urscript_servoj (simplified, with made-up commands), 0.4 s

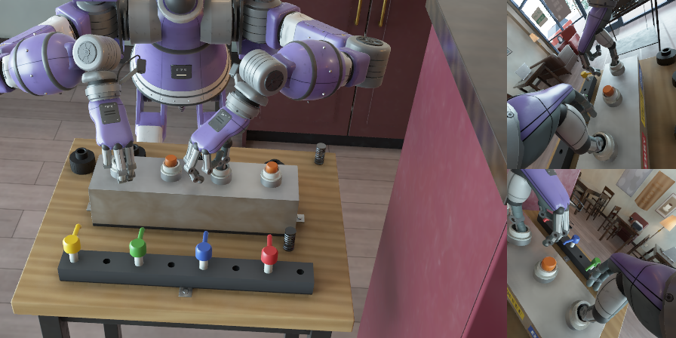R joints 118 47 -63 121 66 -90 54, 520 -117 954, 0 0 -100, 97 24 0, 38, tips 15 20 124, 24 73 125, 6 73 126, -10 41 66. L joints 130 43 -79 104 95 -66 3, 531 51 954, 0 0 -100, -51 86 0, 37, tips 15 -21 124, 24 -73 125, 6 -73 125, -10 -40 66. Torso joints 290. Base. Camera 1559 -3 1789, -77 11 -63, 9 99 5
right: servoj([2.0559, 0.8267, -1.0970, 2.1097, 1.1487, -1.5794, 0.9373])
right: rq_move(155)
right: set_thumb([0.015, 0.020, 0.124])
right: set_index([0.024, 0.073, 0.125])
right: set_middle([0.006, 0.073, 0.126])
right: set_ring([-0.010, 0.041, 0.066])
left: servoj([2.2628, 0.7473, -1.3831, 1.8200, 1.6546, -1.1453, 0.0581])
left: rq_move(156)
left: set_thumb([0.015, -0.021, 0.124])
left: set_index([0.024, -0.073, 0.125])
left: set_middle([0.006, -0.073, 0.125])
left: set_ring([-0.010, -0.040, 0.066])
set_torso([0.290])
set_base([0.000, 0.000, 0.0000])

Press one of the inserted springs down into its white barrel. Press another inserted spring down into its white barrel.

right: servoj([2.1451, 0.7535, -1.0888, 2.0873, 1.2133, -1.6281, 0.9528])
right: rq_move(157)
right: set_thumb([0.016, 0.021, 0.124])
right: set_middle([0.007, 0.073, 0.126])
left: servoj([2.3361, 0.7394, -1.3392, 1.7841, 1.7112, -1.2278, 0.0764])
left: set_thumb([0.016, -0.021, 0.124])
left: set_ring([-0.010, -0.041, 0.066])
set_torso([0.287])
